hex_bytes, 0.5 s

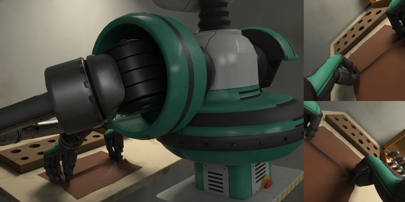R -121 413 970, -1 100 -1, -84 0 54, 0, tips 15 37 125, 22 50 126, 4 50 125, -13 47 122, -28 49 109. L -247 414 817, -1 100 1, 70 2 -71, 0, tips 17 -39 124, 22 -52 126, 5 -49 124, -13 -47 121, -28 -49 110. Base. Camera 1209, 0 21 98, 100 -2 0

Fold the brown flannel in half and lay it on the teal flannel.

8017FE772800800800FFF8008008008008008008008008008008008008008008007FD7FC775800800800FFF800800800800800800800800800800800800800800800800800800
